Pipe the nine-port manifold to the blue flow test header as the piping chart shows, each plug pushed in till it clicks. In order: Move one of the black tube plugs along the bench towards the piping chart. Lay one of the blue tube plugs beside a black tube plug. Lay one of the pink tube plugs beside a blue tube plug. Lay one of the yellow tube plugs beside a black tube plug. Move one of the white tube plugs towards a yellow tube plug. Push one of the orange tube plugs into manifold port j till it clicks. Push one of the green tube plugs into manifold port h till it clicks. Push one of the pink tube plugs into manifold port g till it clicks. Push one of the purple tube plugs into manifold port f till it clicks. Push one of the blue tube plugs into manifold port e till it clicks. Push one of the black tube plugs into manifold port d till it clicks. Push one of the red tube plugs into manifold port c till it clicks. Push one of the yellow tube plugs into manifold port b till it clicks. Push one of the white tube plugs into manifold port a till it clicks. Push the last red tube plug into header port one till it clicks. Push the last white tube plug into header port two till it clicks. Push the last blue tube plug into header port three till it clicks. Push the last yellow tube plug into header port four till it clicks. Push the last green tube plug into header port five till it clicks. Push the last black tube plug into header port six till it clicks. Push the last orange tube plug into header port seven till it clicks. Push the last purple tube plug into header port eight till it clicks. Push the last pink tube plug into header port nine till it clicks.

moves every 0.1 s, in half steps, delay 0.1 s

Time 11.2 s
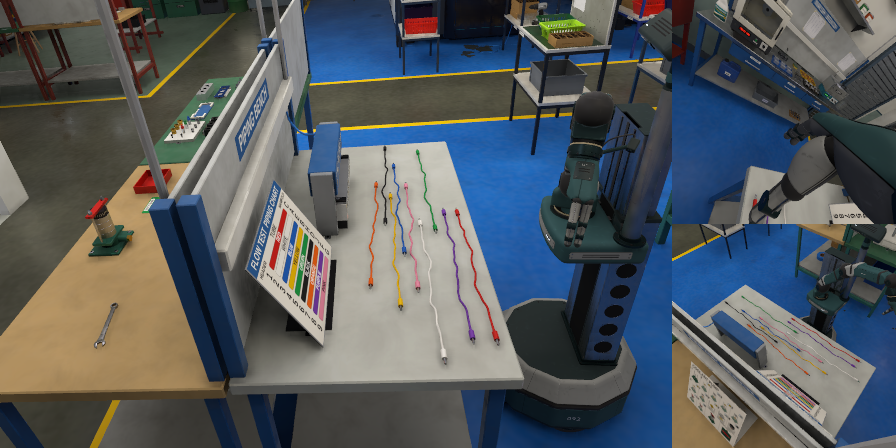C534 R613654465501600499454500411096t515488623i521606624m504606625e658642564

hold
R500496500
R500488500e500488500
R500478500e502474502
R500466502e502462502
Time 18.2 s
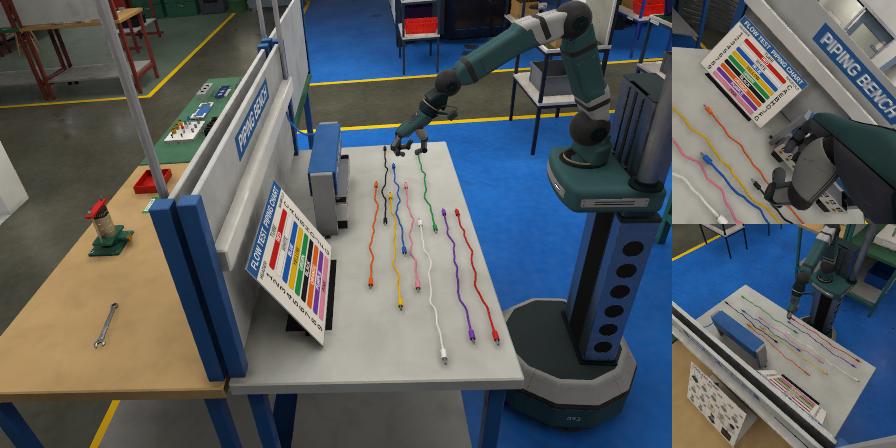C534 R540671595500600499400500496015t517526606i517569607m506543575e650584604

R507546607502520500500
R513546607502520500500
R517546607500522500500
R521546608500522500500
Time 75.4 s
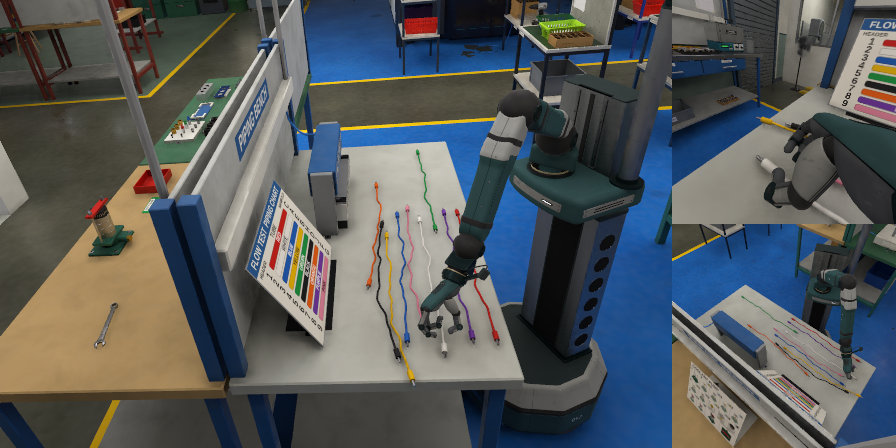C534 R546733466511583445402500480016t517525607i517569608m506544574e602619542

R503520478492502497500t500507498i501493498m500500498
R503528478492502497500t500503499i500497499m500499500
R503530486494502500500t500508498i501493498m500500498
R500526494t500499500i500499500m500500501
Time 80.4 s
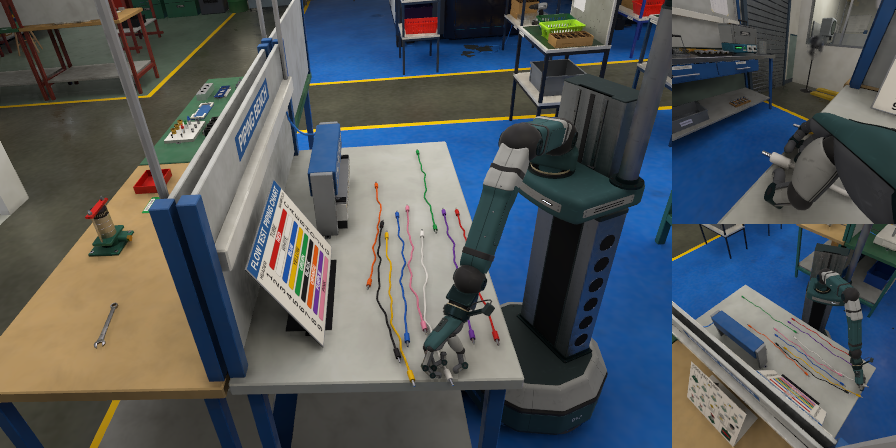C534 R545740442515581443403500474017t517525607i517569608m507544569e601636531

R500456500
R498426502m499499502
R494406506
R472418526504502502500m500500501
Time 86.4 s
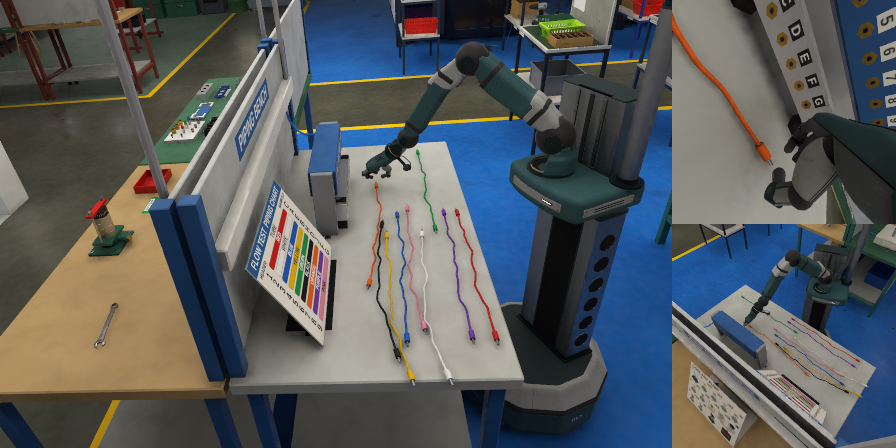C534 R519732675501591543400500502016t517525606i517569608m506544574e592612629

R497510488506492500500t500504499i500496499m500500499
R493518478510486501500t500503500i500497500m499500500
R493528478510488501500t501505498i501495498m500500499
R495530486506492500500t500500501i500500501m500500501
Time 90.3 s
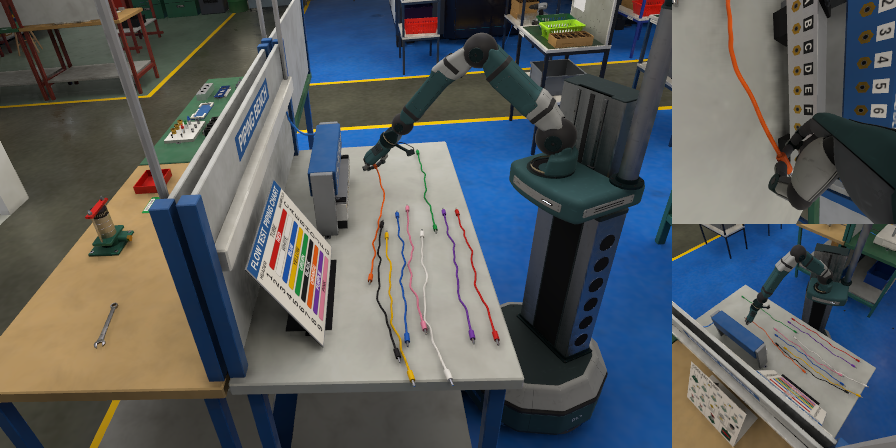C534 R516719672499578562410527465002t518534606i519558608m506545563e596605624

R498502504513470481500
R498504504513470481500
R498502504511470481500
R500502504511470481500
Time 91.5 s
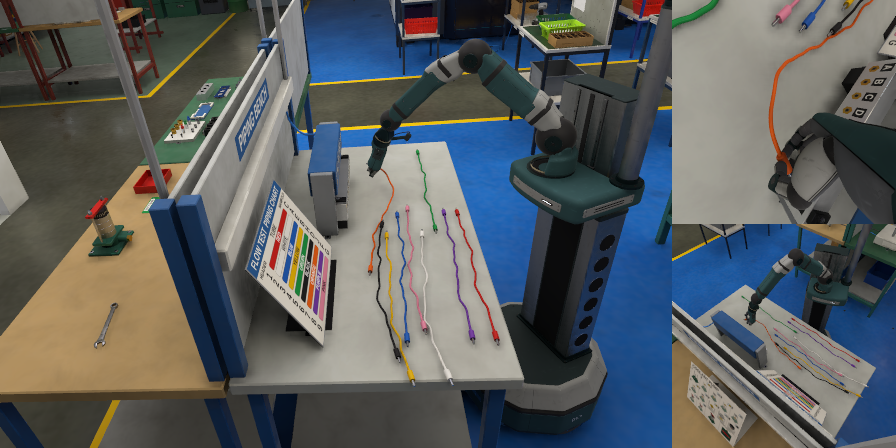C534 R515720675481565574467566433002t518534606i519558608m506545563e592610625

R502502506507466482500
R500502506505466484500
R494508506505470484500
R482518507503474488500
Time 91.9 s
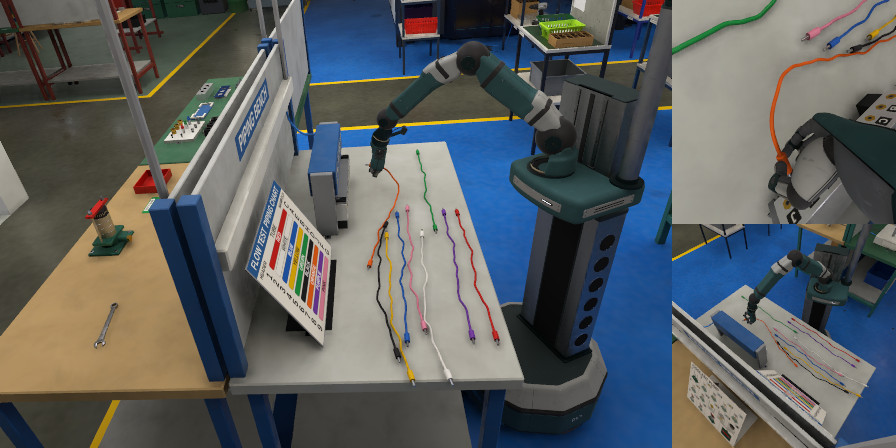C534 R514720676471564571492572431002t518534606i519558608m506545563e590612626

R474528506503482492500t500508496i502491495
R472530504500490496500
R478522501
hold
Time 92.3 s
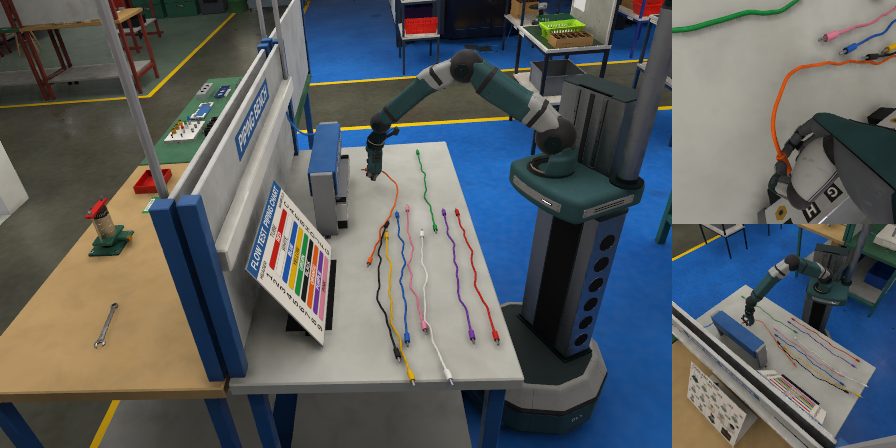C534 R509726677466565568504573431002t518534606i519558608m506545563e586619628

hold
hold
hold
hold
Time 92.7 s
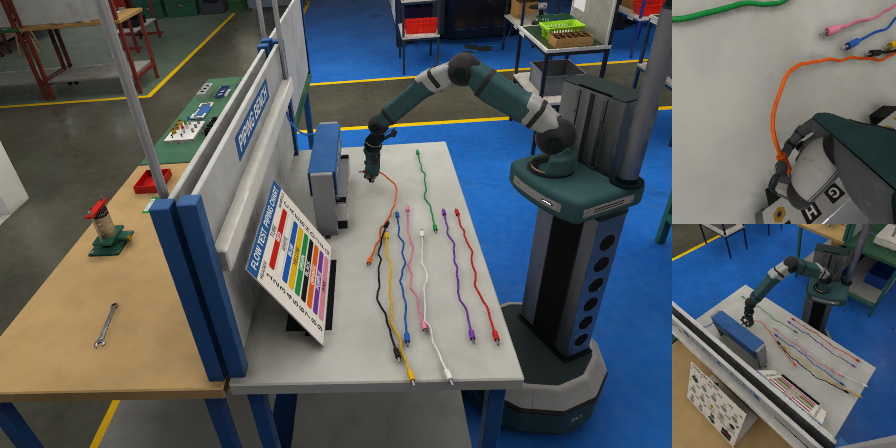C534 R508726677466565568503573431002t518534606i519558608m506545563e586619628

hold
hold
R500500500500498500500
hold
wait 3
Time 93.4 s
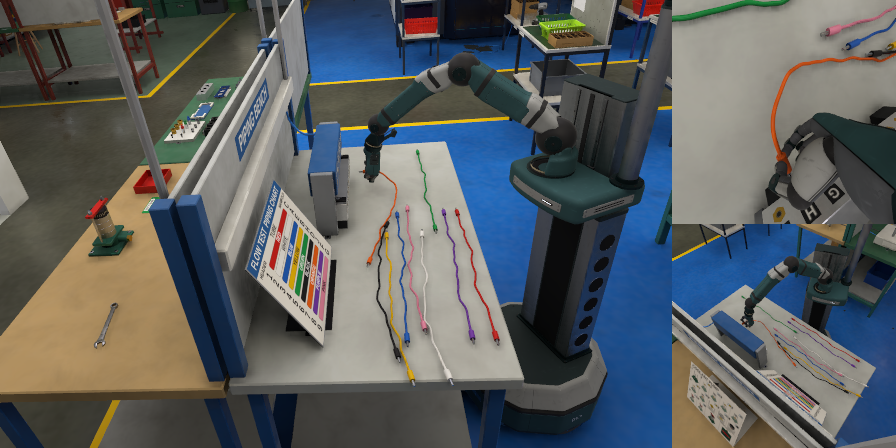C534 R508726677466565568504573432002t518534606i519558608m506545563e586619628

R493500520504496504500
R484500537508492507500
R477500549512488507500
R473500548512488507500
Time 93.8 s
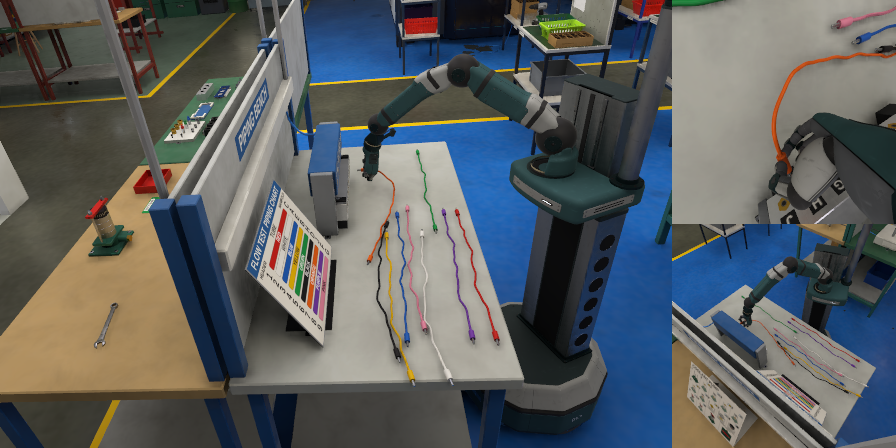C534 R505726683460561569505576435002t518534606i519558608m506545563e585621630

R474500532508492505500
R477500515504494502500t501508497i501491494
R486500503
hold
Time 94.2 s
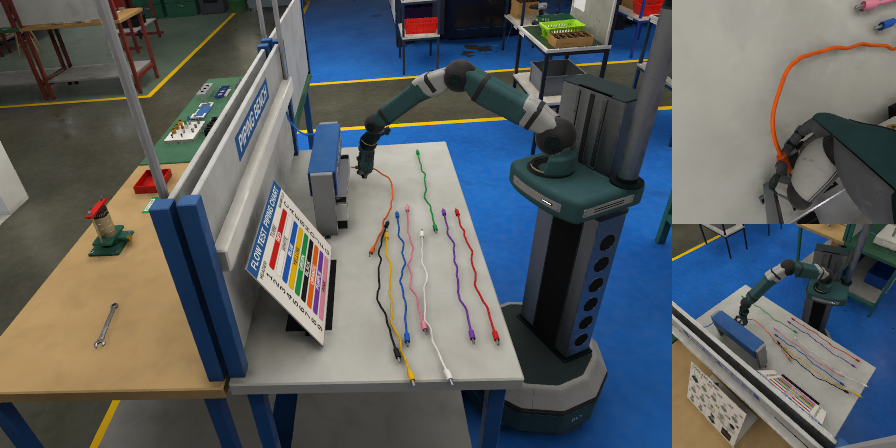C534 R500726688456557569506578438002t518534606i519558608m506545563e584625632

hold
hold
hold
hold
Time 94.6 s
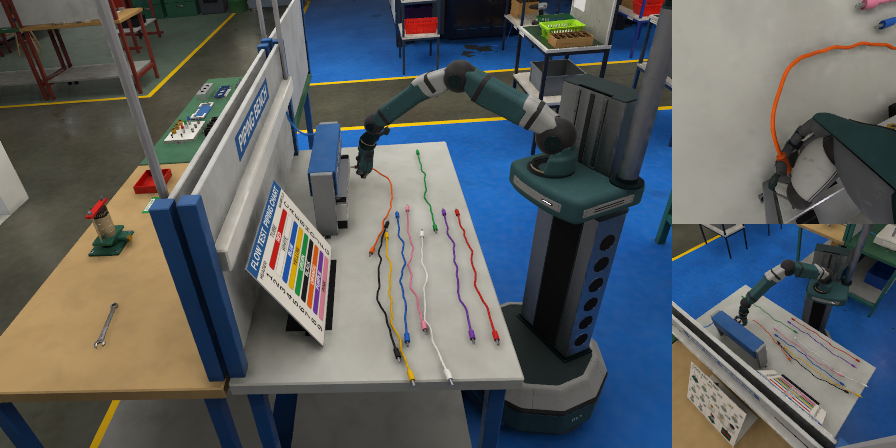C534 R500726688455557569506579438002t518534606i519558607m506545563e584625632

R498500502
R496500502
R492500501
R490500499
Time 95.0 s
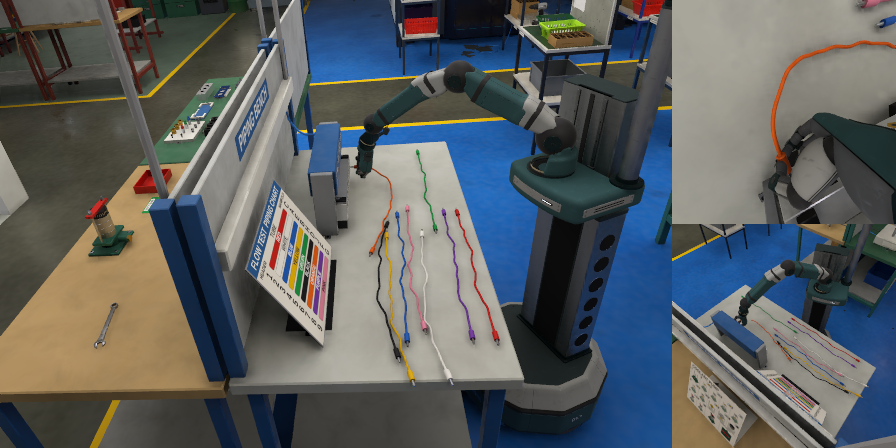C534 R499726688455557569506578438002t518534606i519558607m506545563e583626632

R490498499498502498500
R488498499496504498500
R488498499498502498500t500509496i501490494
R488498501t500511495i502488493
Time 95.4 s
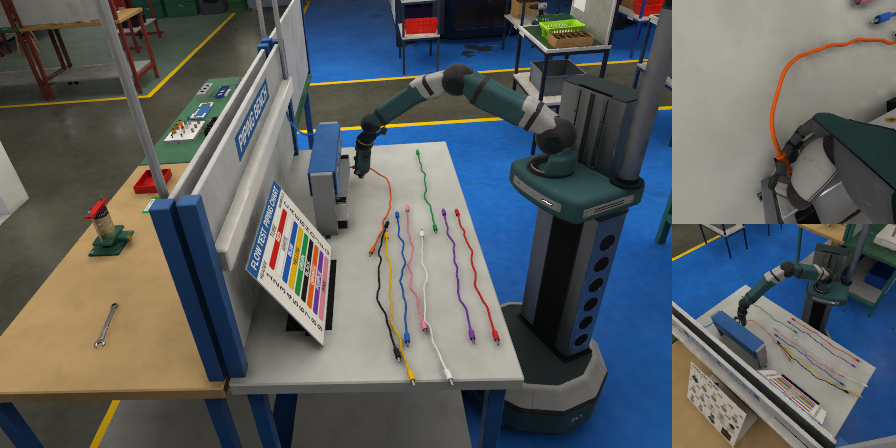C534 R498726688457559568506577437002t519534606i518558607m506545563e582628632

Rt500514494i503486492
Rt501516492i503485490
Rt501517491i504483489
Rt501519489i504481487
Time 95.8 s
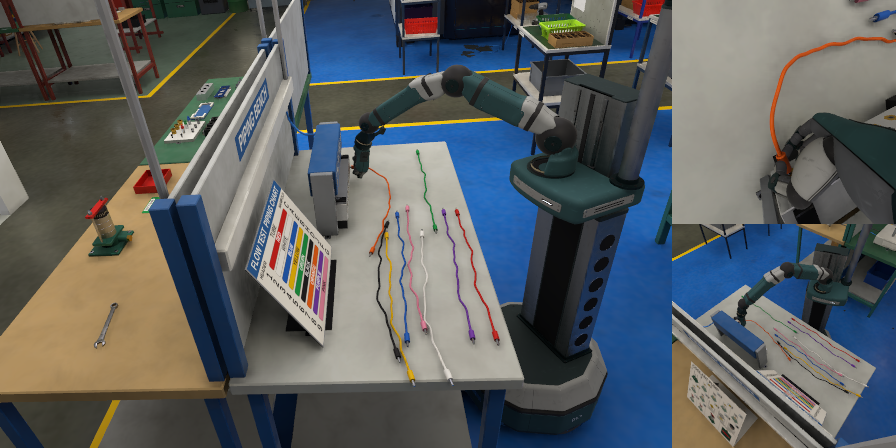C534 R497726688457559568506577437002t519535606i519558608m506545563e582629632

hold
R494498502
R490498501
R486498501
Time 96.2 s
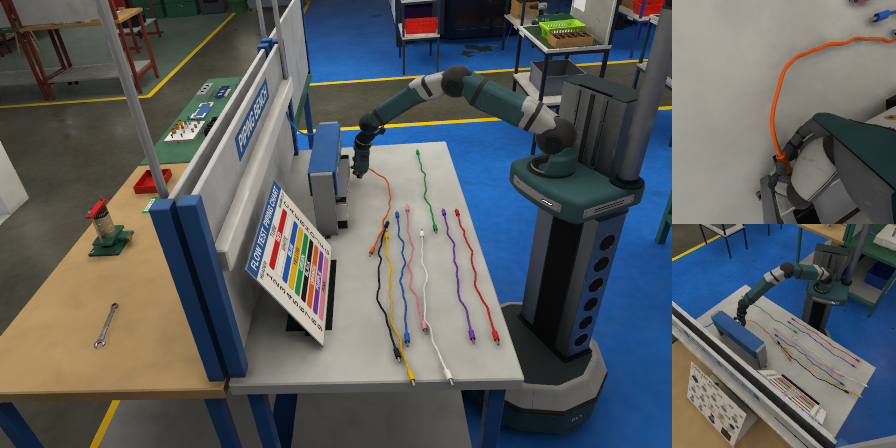C534 R497726688457560568507577437002t519535606i518558607m506545563e582630632

R484496503
R484496503502498502500
R482496503
R480496503
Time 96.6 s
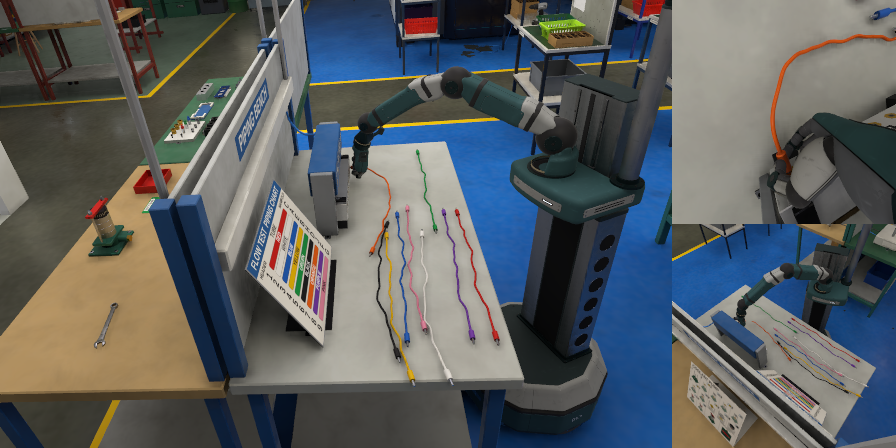C534 R495726688457559568507577437001t520535606i518558608m506545563e581631632

R480496503500500500500
Rt500518488i504482488
R486496503
hold
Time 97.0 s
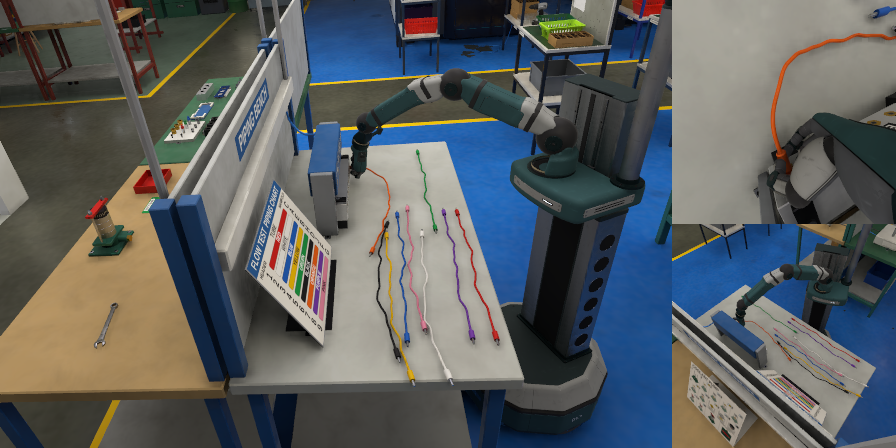C534 R494726688457560568507577437001t522536605i519558607m506545563e580632632

hold
R492496501t499514493i503485492
R496494500t500505498i501495498
R505484488t500499500i500501500
R516470475t500496500i500503500
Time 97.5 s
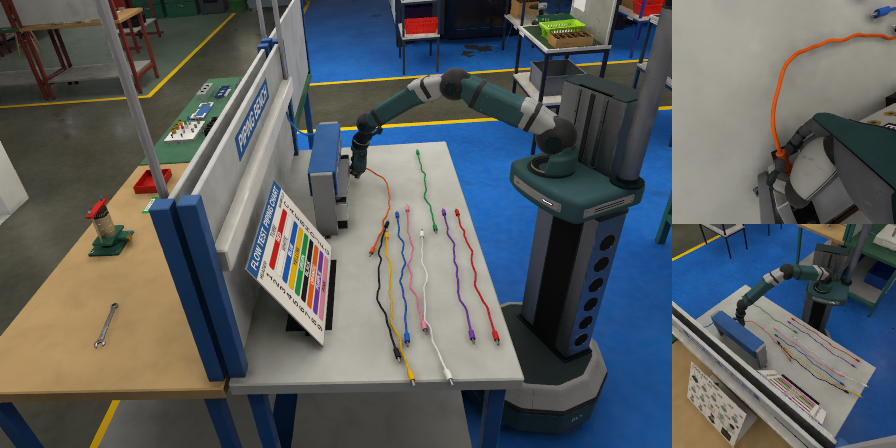C534 R494726688456559568507577437001t522535606i518559608m506545563e581630632

R534444468500500500500t500495499i500504499
R548428475500502502500t498492501i499509500m500499505
R548440501498514504500t497493501m500498507
R542466531495528508500t496495501i499505500m500499507
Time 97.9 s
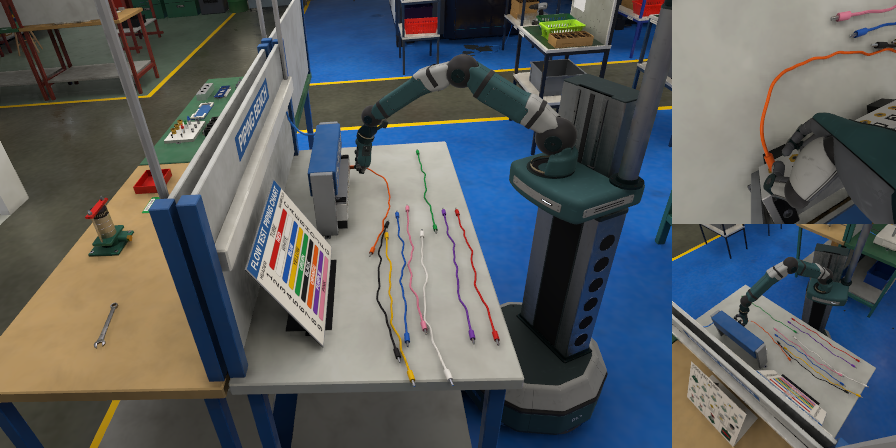C534 R501714682456558568505578437011t521529606i518565608m506544566e588616628

R537486547493536512500m500500506
R533496546493536514500
R533498542495536514500m500500503
R533500542495536514500
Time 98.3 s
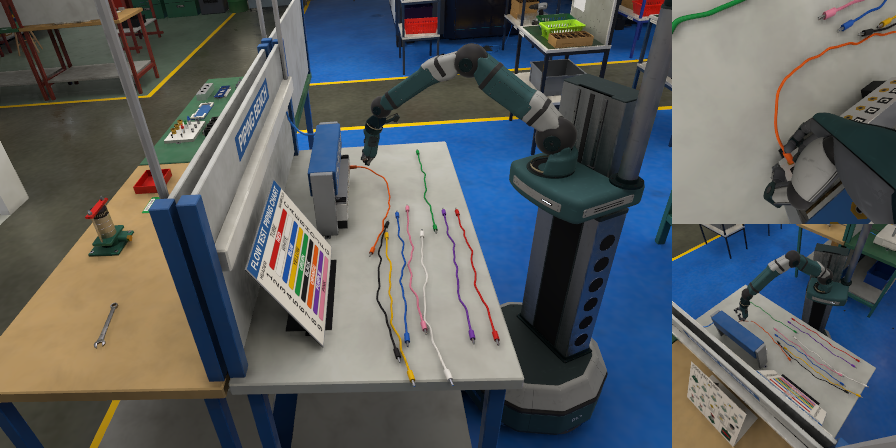C534 R510711691469558575483574436016t518525606i517568608m506543573e592613631

R535502544493536514500
R535500544493534514500
R535498542495534514500
R537500541495534516500
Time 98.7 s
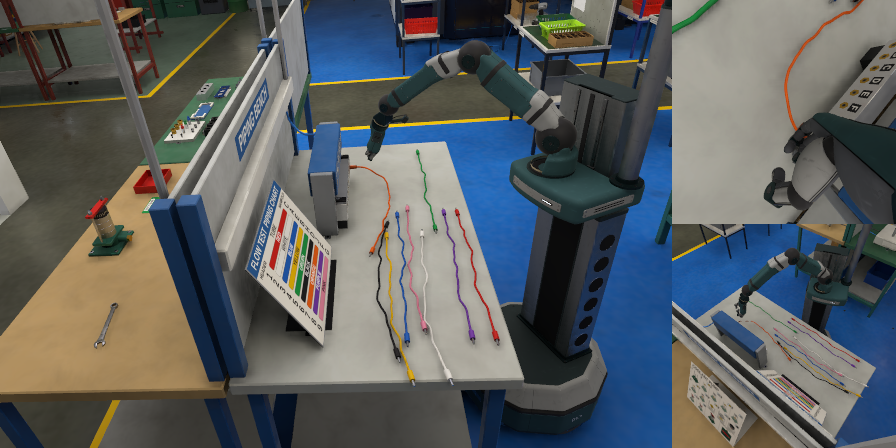C534 R517711701483559579459569440016t518525606i517568608m506543574e596612634

R539500543495536516500
R537498543495536516500
R539500541495534516500
R540500539495534516500
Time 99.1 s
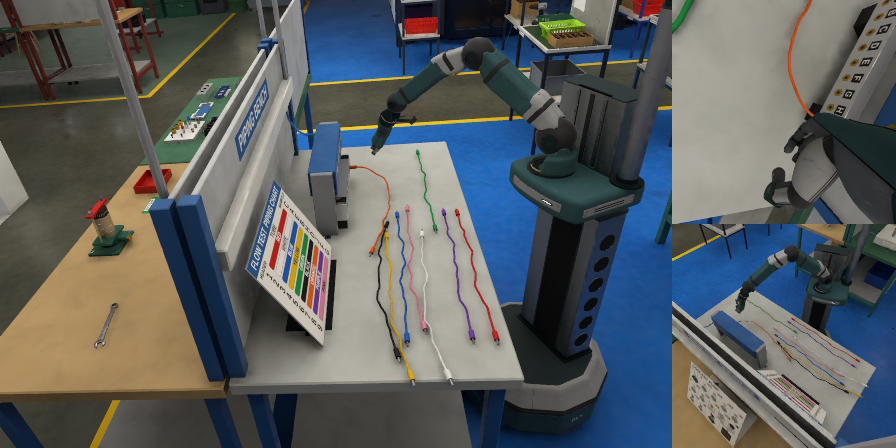C534 R525711709497561579437560450016t518525606i517568608m506543574e599611637

R540500539493534518500
R542500539493534518500
R542498539495534518500
R544498539495534518500
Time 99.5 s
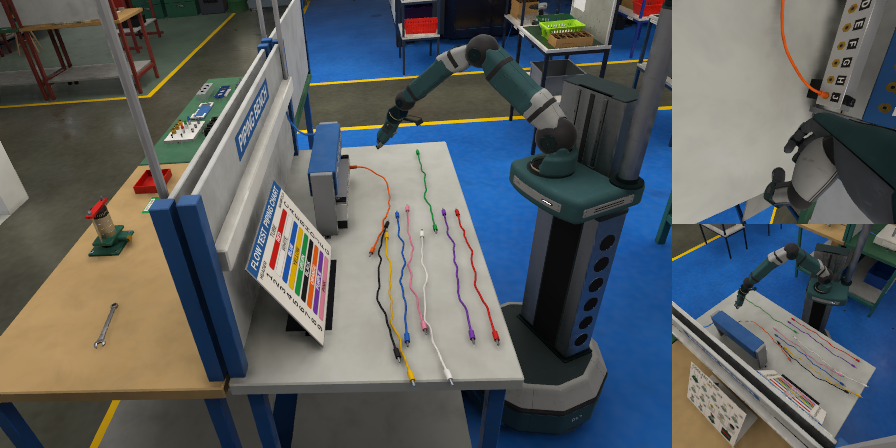C534 R534712717508565575420549466016t518525606i517568608m506543574e603610640

R544498535495532518500
R544498535495532518500
R546500535495534520500
R546500535495534520500
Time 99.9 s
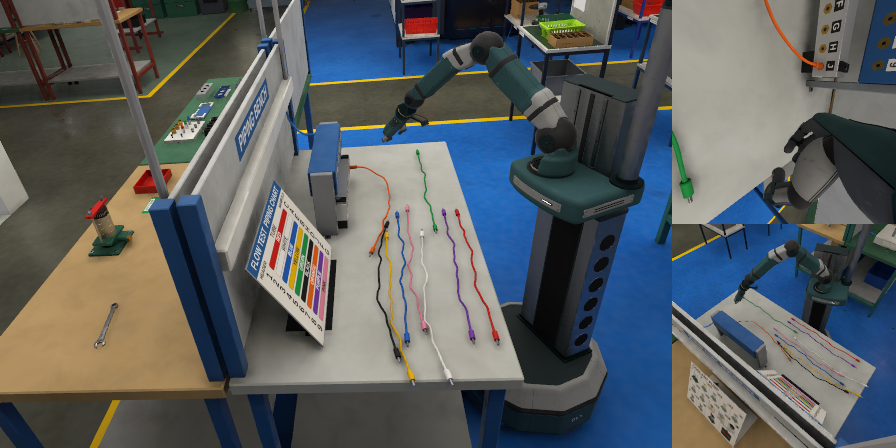C534 R543711724517570569408537485016t518525606i517568608m506543574e607608643

R546500535495532520500
R548500533495532520500
R548498531495532520500
R550498531497532520500
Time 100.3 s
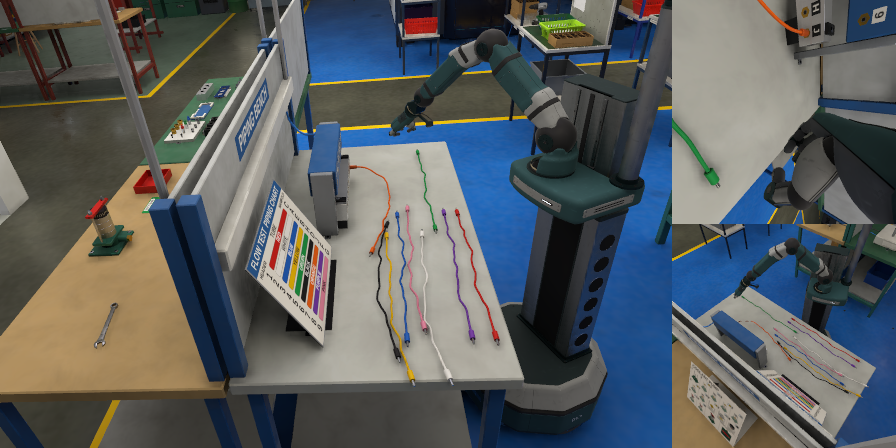C534 R553712731522576562403523507016t518525606i517568608m506543574e612608646

R550504529497530522500
R550512529497532522500
R550532529497530522500
R546554527497528520500
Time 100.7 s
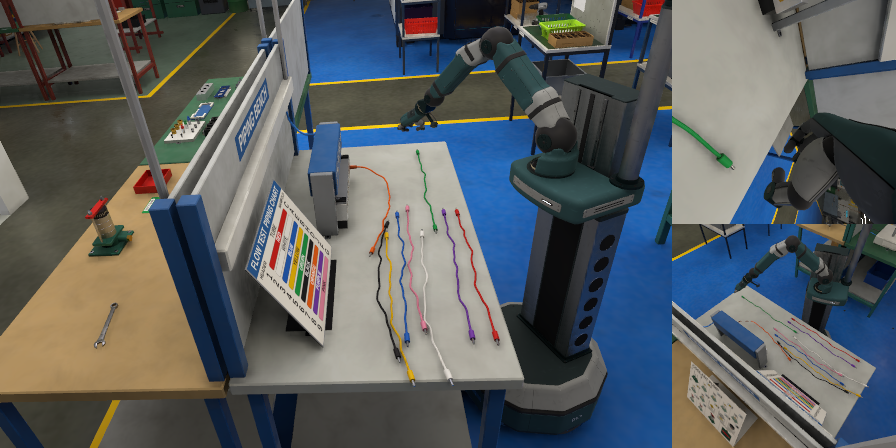C534 R563714737523581554405508529016t518525606i517568608m506543574e616608649

R533570518497520514500
R519574509499510508500
R508562503
R502546500
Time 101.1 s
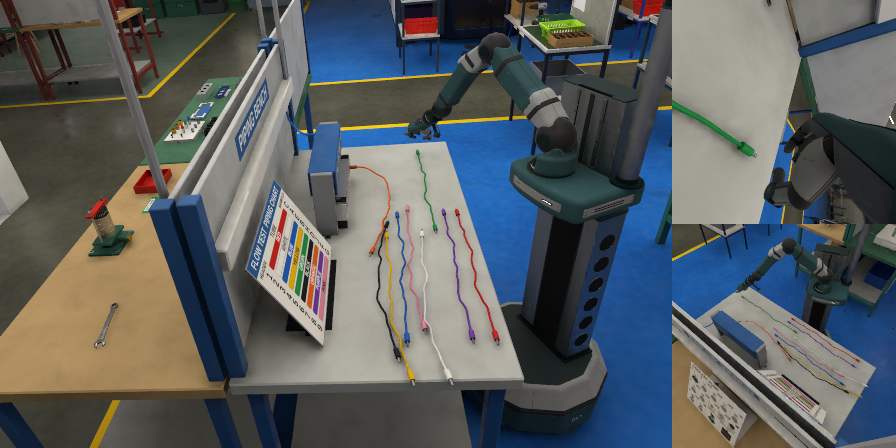C534 R569728740522584550408500540016t518525606i517568608m506543574e614616656

R500524500
hold
hold
hold
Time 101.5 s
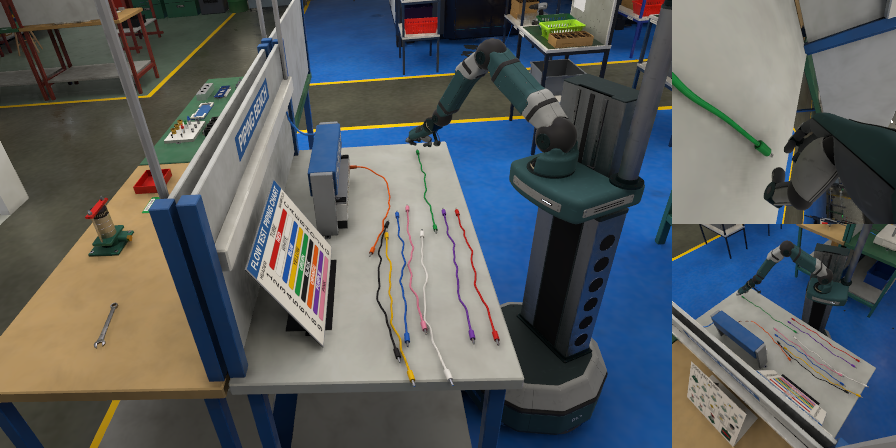C534 R569732740522584550408500540016t518525606i517568608m506543574e614618657

R493508488498498500500t500502500i500498500
R485518479498496500500t500507498i501493497m500500498
R487526481t500503499i501497499m500501500
R493530488t500508498i501493498m500500498
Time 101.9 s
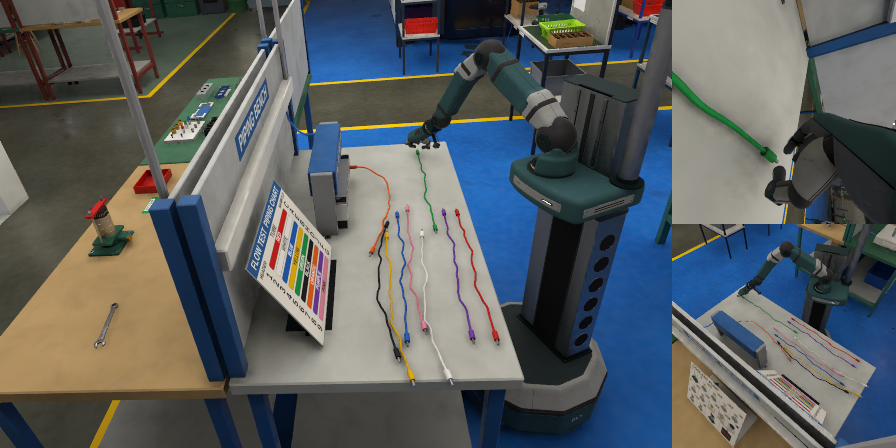C534 R567735737521584550408500539009t518530605i518564606m506543573e612619657

R496528494t500499501i500500501m500500501
R498520498t500504499i500495499m500500498
R498512500t500497502i499503502m500500502
R500508500t500497501
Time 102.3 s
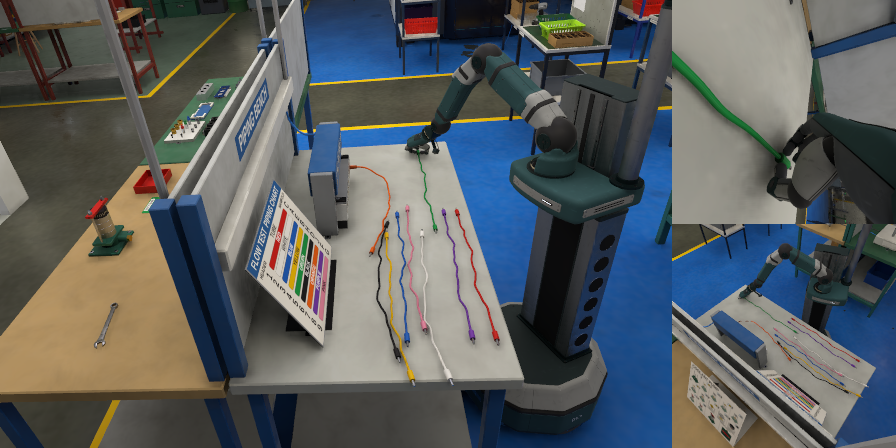C534 R567740736521584550408500538005t517532605i518561606m507543573e611622658

Ri499504502
R500502498
Ri499503501
hold
Rt500504501i500496501
hold
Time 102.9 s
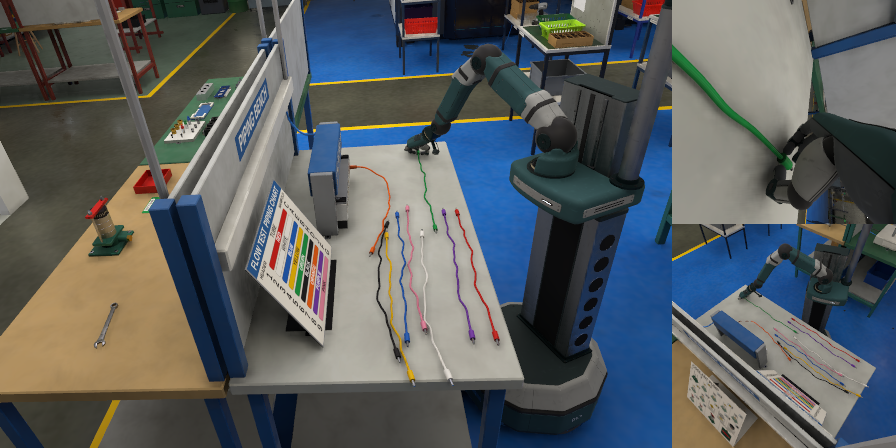C534 R567740736521584550408500538010t517529606i518565607m507543575e611622658

Rt500504500
Rt501503500i501495500
Rt500498499i500499499
Rt500500498i500497498m500500498
